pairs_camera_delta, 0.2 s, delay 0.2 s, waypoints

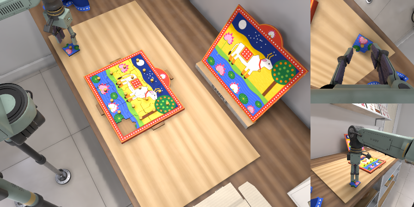R -358 -264 1123, 0 47 88, -95 -28 15, 50. Base. Camera 1764, 0 -47 -88

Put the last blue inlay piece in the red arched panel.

position x=+0 y=+19 z=+31 grip=-26 | base forward=-1 left=+0 turn_left=+0.0
